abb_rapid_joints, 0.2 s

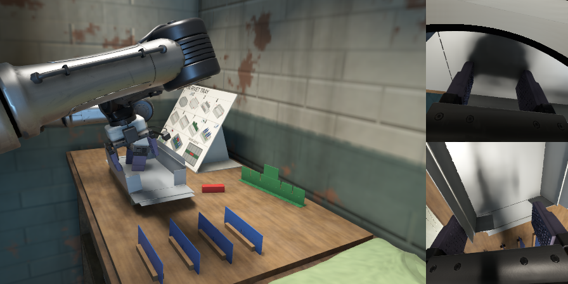R joints 106 18 -112 102 -94 76 20, 530 -48 936, 25 -13 -96, 85 -43 29, 94. L joints 75 10 -72 58 72 -103 18, 632 71 866, -14 7 -99, -45 -89 0, 64. Torso joints 255. Camera -37 -682 1203, 80 54 -26, 57 -82 3
T_ROB_R: MoveAbsJ [105.9,18.1,-111.9,101.6,-94.2,76.4,20.1], vmax, fine, tool0;
T_ROB_R: g_MoveTo 94.0;
T_ROB_L: MoveAbsJ [74.5,9.5,-71.9,57.6,71.7,-102.9,18.3], vmax, fine, tool0;
T_ROB_L: g_MoveTo 63.7;
Set_torso [254.8];

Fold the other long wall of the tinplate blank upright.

T_ROB_R: MoveAbsJ [106.4,19.0,-111.5,101.0,-93.7,76.7,20.1], vmax, fine, tool0;
T_ROB_L: MoveAbsJ [73.6,9.3,-72.6,56.9,71.5,-102.5,17.9], vmax, fine, tool0;
T_ROB_L: g_MoveTo 64.0;
Set_torso [253.9];
